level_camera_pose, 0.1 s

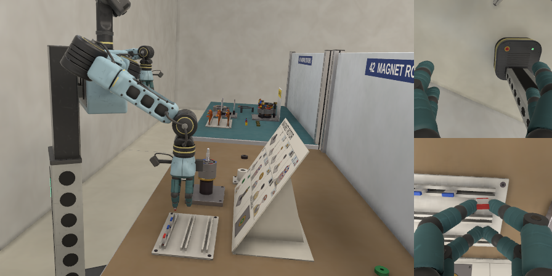R -48 405 929, 0 100 0, 3 0 100, 10, tips 19 -13 131, 19 13 131, -19 5 128, -19 -6 128. L -303 238 1845, 0 100 0, 42 0 -91, 112, tips 19 66 131, 19 -66 131, -19 -66 131, -19 66 131. Base. Camera 1314, 1 23 97, 100 -5 0
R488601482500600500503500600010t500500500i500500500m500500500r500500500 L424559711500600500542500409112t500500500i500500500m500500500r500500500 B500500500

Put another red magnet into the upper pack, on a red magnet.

R491589490500600500485500599000t500515494i500476488m500486493r500514492
